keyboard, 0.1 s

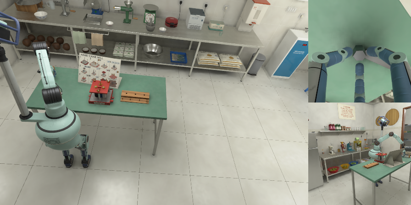R -896 1403 1561, -1 100 7, -16 -7 99, 32, tips 0 -23 147, 21 12 147, -21 12 147. Base. Camera 1437, 8 73 68, 99 -11 0

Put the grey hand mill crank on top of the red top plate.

> f3 x9 thumb 0 3 0 index -2 -1 0 middle 2 -1 0
